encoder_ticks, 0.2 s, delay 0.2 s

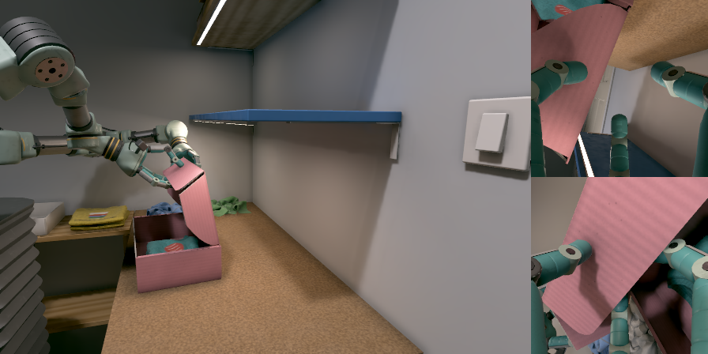R joints 125 -14 -118 103 -150 84 99, 543 163 228, 87 15 -47, -46 -7 -88, 54, tips 0 -36 147, 30 17 147, -30 17 147. L joints 85 57 -75 66 -77 91 40, 598 320 187, 23 -75 -62, 56 62 -54, 65, tips 0 40 146, 35 -21 146, -35 -21 147. Torso joints 265. Base. Camera 584 -784 385, 23 96 -17, 97 -23 1
3466,1894,708,3215,337,3001,3177,54,0,-36,147,30,17,147,-30,17,147,3013,2692,1195,2798,1171,3078,2506,65,0,40,146,35,-21,146,-35,-21,147,265,0,0,2048

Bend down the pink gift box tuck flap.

3455,1896,709,3209,352,2991,3166,43,0,-20,143,29,17,147,-29,17,147,3014,2694,1196,2803,1171,3077,2509,65,0,40,146,34,-20,146,-35,-21,147,265,0,0,2048
